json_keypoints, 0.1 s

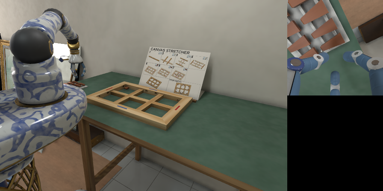R 522 427 63, 0 -3 -100, 86 51 -2, 34, tips 0 -21 147, 21 12 147, -25 15 147. Base. Camera -218 -581 404, 79 49 -38, 54 -84 3
{"arm": {"points": [522.3, 430.3, 182.8, 498.6, 413.1, 63.3, 545.1, 440.5, 62.3], "thumb": [0.0, -21.1, 146.9], "index": [21.3, 12.4, 146.8], "middle": [-25.3, 14.6, 146.7]}, "base": [0.0, 0.0, 0.000]}

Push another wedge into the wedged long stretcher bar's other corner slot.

{"arm": {"points": [522.3, 430.3, 182.7, 497.8, 412.6, 63.3, 546.0, 441.0, 62.2], "index": [21.4, 12.6, 146.8], "middle": [-28.2, 16.0, 146.8]}, "base": [0.0, -0.1, 0.000]}
